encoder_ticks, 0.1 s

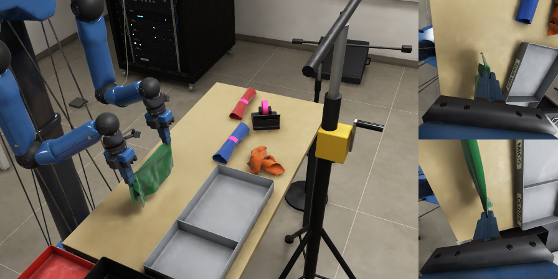R joints -23 -5 125 -4 -111 111, 395 -100 188, 17 0 -98, 98 0 17, 3. L joints -16 -7 127 -3 -110 -76, 396 140 188, 17 0 -98, 98 0 17, 2. Torso joints 842. Base. Camera 1189 -912 1165, -40 69 -60, 89 46 -6
1790,1992,3468,2001,789,3310,3,1871,1970,3491,2013,792,1184,2,842,0,0,2048

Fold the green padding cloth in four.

1778,1969,3488,1998,794,3321,0,1863,1946,3512,2010,796,1191,1,842,0,0,2048
